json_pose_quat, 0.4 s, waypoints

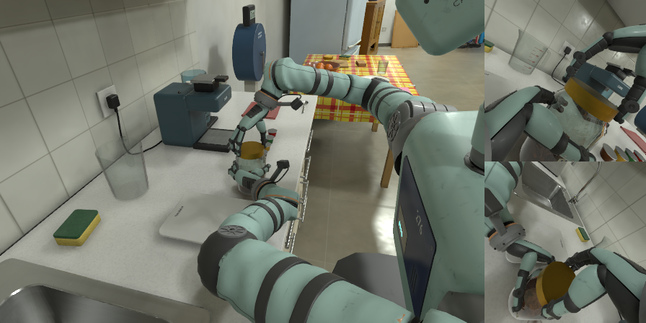R 410 -336 130, -1 0 -100, 74 67 -1, 65, tips 12 2 105, 19 80 106, 3 80 105. L 417 -339 70, 11 -98 -17, -99 -11 -1, 78, tips 15 12 102, 19 -81 106, 5 -78 107. Camera 219 335 517, 26 -81 -52, -96 -28 -5
{"right": {"position": [0.410, -0.336, 0.130], "rotation": [0.003, -0.405, -0.914, 0.002], "gripper": 0.065, "thumb": [0.012, 0.002, 0.105], "index": [0.019, 0.080, 0.106], "middle": [0.003, 0.080, 0.105]}, "left": {"position": [0.417, -0.339, 0.070], "rotation": [0.425, 0.568, -0.513, 0.484], "gripper": 0.078, "thumb": [0.015, 0.012, 0.102], "index": [0.019, -0.081, 0.106], "middle": [0.005, -0.078, 0.107]}}

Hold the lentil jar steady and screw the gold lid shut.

{"right": {"position": [0.410, -0.336, 0.129], "rotation": [0.006, -0.736, -0.677, 0.001], "gripper": 0.050, "thumb": [0.015, 0.040, 0.099], "index": [0.017, 0.052, 0.104], "middle": [0.003, 0.066, 0.104]}, "left": {"position": [0.417, -0.339, 0.067], "rotation": [0.428, 0.571, -0.510, 0.480], "gripper": 0.063, "thumb": [0.013, -0.007, 0.105], "index": [0.017, -0.054, 0.107], "middle": [0.004, -0.060, 0.104]}}
